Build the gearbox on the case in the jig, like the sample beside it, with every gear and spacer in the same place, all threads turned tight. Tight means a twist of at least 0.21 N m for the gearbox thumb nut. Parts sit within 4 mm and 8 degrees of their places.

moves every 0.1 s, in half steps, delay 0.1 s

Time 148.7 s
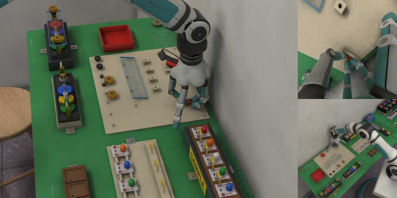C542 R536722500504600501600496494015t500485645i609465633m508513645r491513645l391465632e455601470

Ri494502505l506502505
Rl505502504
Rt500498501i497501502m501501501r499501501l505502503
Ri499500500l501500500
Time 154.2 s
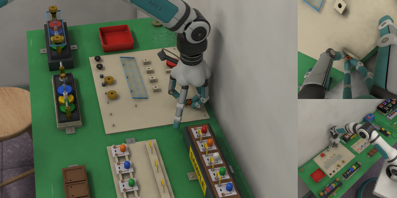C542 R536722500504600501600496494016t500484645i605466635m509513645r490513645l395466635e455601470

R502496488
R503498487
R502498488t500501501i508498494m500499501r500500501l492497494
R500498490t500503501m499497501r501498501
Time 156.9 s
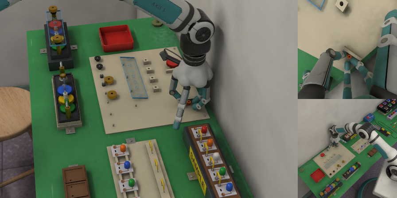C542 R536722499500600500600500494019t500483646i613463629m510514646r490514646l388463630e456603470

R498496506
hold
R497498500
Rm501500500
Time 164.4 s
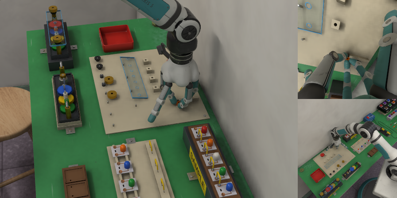C542 R528722500501600500592500460009t500488647i612463629m507511648r492510647l391464632e452596471

R498492499l500500499
R498484499i496501503r502498499
R498468499
R493456499
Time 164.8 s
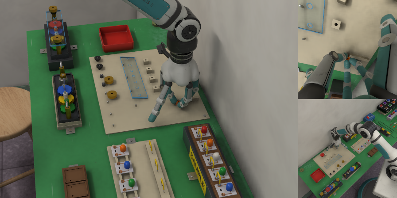C542 R528720500500600500592500460009t500489646i607465634m507512647r493509647l394466635e452596470

R474448500500496500500
R453446501500490500500
R430448500500484500500
R413452502499478502500
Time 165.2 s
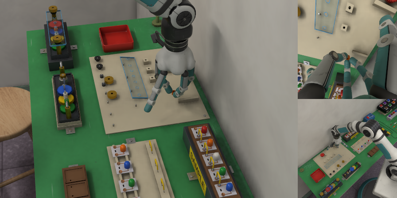C542 R523710500501600500593499463009t500488646i606465635m508511647r493509647l395466636e446587469

R405458500499476502500
R402464500502478501500
R401470502502478501500
R399472501499476502500
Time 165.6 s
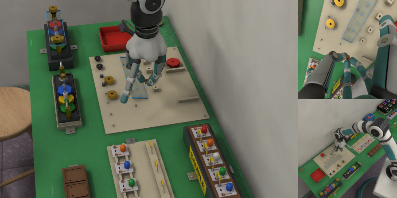C542 R503701500501600500598499479009t500488646i606465635m508511647r493509647l395466636e431573467

R398476502499474502500
R398478502499476502500
R396482501502476501500m498499499r502497498l496499497
R398486499502476501500
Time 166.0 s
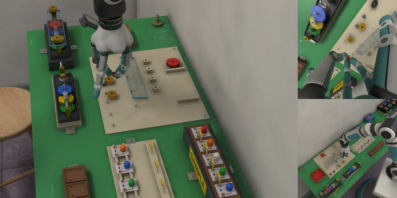C542 R478696501501600500600499500009t500488646i606465635m508511647r493509647l395466636e412562462

R405492500499478502500
R412496501499478502500
R426502499502482501500
R442508499502486501500
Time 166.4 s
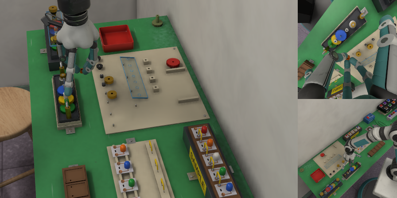C542 R460694501501600500599499515008t500488646i606465635m508511647r493509647l391465633e403558459

R462512500500490503500
R477514500
R490512497
R497508497500500500500
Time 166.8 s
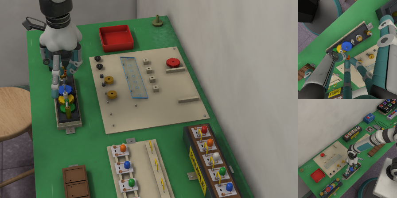C542 R451697501500600500597500523008t500488646i606465635m508511647r493509647l391465633e399557458

R501504498
hold
hold
hold
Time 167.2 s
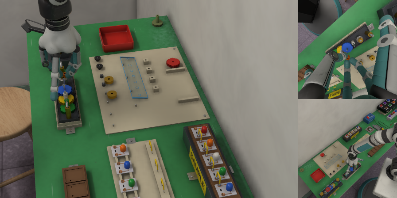C542 R450698501500600500597500523008t500488646i606465635m508511647r493509647l391465633e400558459

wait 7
R500504497
R498510496
R493518497
R490524497
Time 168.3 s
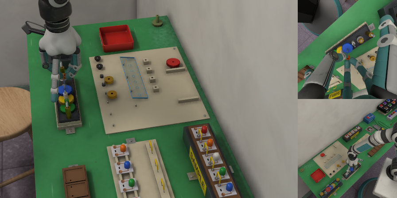C542 R450700501500600500597500523008t500488646i606465635m508511647r493509647l391465633e401558460

R494524498
R497520497
R500516497
R500512497
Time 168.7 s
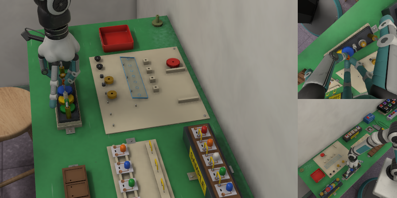C542 R449705501500600500597500523008t500488646i606465635m508511647r493509647l391465633e404559463

R500514497
R498516499m497499499r501497499
R498514499
R500510497
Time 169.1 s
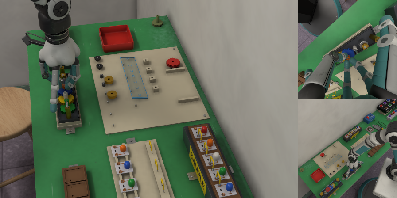C542 R449709501500600500597500523009t500488646i606465635m507512647r493509647l391465633e406560465

R500506497
hold
hold
hold
Rt500501499m500499499r501499499
